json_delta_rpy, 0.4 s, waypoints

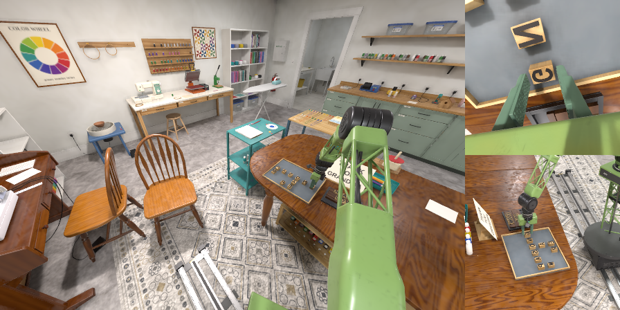R 965 -18 30, 0 0 -100, 91 -42 0, 43. Base. Camera 21 228 878, 75 31 -59, 38 -93 0

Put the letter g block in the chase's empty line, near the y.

{"arm": {"position": {"x": 0.2, "y": -0.4, "z": -7.3}, "rotation": {"roll": 0.0, "pitch": -0.1, "yaw": 0.0}}}
